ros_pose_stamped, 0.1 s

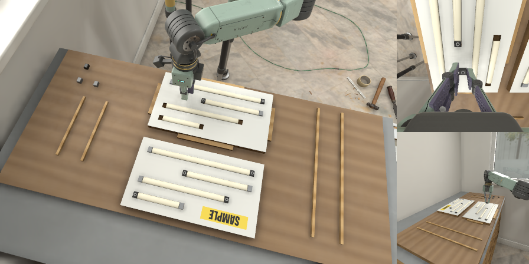R 602 107 91, 0 -1 -100, 100 8 0, 16. Base. Camera 971 246 737, -36 -9 -93, -31 95 3
pose: {position: {x: 0.6020, y: 0.1071, z: 0.0912}, orientation: {x: 0.677, y: 0.736, z: -0.003, w: 0.004}}
gripper: {position: 0.0163}
base: {forward: 0.0000, left: 0.0000, turn_left: 0.000}

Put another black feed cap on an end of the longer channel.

pose: {position: {x: 0.6068, y: 0.1597, z: 0.0912}, orientation: {x: 0.677, y: 0.736, z: -0.001, w: 0.001}}
gripper: {position: 0.0000}
base: {forward: 0.0000, left: 0.0002, turn_left: 0.000}
